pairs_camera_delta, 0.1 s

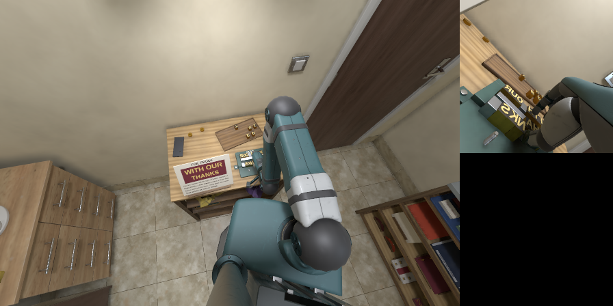R 134 32 1000, 0 1 100, -18 -98 1, 19, tips 15 23 124, 15 71 125, 6 43 74. Base. Head 14 63. Camera 950, 0 -45 -89

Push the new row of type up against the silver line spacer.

position x=-1 y=-5 z=+2 rotation rx=+0.2 ry=+0.2 rz=-0.2 thumb thumb_x=+0 thumb_y=+0 thumb_z=+0 index index_x=+0 index_y=+0 index_z=+0 middle middle_x=+0 middle_y=+0 middle_z=+0 | base forward=+0 left=+0 turn_left=+0.0 | head pan=-0.1 tilt=-0.1
